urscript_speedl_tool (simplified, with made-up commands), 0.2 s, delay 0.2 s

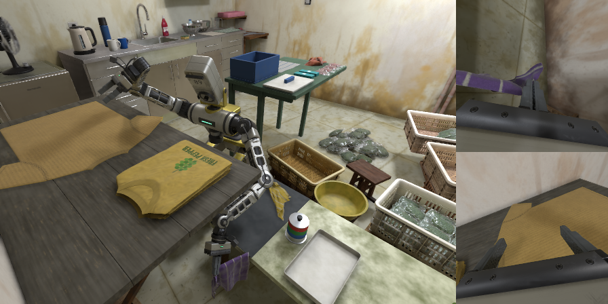R -544 362 978, -75 46 -48, -54 -1 84, 110. L -71 982 541, -12 72 -68, -73 -53 -43, 2. Base. Camera 1003, -1 56 83, 100 2 0

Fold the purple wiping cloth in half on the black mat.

right: speedl(in_tool([0.000, 0.000, 0.000, 0.00, 0.00, 0.00]), a=5)
right: rq_move(0)
left: speedl(in_tool([-0.003, 0.008, 0.006, 0.00, 0.00, 0.00]), a=5)
left: rq_move(255)
set_base([0.000, 0.000, 0.00])
